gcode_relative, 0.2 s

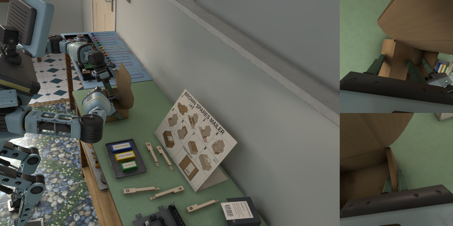R 597 -125 25, 60 -2 -80, -3 -100 0, 9. L 601 68 67, 24 -45 -86, -2 -89 46, 64. Base. Camera 174 -1268 1017, 44 66 -61, 88 -45 14

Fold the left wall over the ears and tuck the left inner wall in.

T1 G91 G1 X0.0 Y0.0 Z0.0 A0.0 B0.0 C0.0 S7.8
T2 G91 G1 X-0.3 Y-3.2 Z-15.5 A11.6 B-0.8 C0.3 S63.7
